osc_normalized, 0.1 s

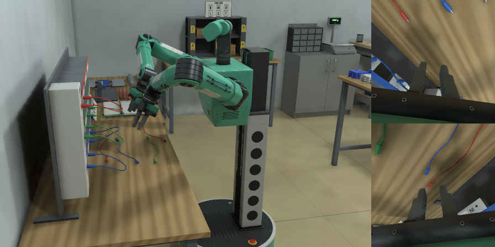R 519 -87 199, 41 -16 -90, 67 72 18, 24. L 515 197 205, 47 17 -86, -69 69 -24, 24. Base. Camera 624 1912 822, -18 -92 -33, -98 19 0

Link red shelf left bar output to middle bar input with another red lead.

[0.042, -0.124, -0.111, -0.007, 0.032, -0.106, 0.57, 0.049, -0.084, -0.108, 0.011, 0.015, 0.107, 0.57, 0.000, 0.000, 0.000]
